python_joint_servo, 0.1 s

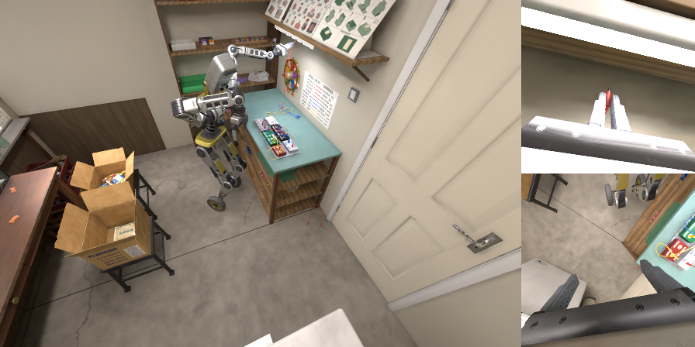R joints -16 135 38 99 -45 96 -147, 370 -283 1192, 0 0 -100, 0 100 0, 110. L joints 24 145 -42 99 -10 -34 -33, 354 689 1406, 66 67 33, 71 -70 0, 11. Torso joints 395. Base. Camera 834 -1120 1882, -25 63 -73, 92 39 2
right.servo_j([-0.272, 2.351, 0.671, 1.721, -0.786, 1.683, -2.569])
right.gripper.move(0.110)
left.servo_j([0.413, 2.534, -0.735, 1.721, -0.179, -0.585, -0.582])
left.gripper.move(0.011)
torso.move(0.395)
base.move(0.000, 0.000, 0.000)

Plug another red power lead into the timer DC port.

left.gripper.move(0.000)
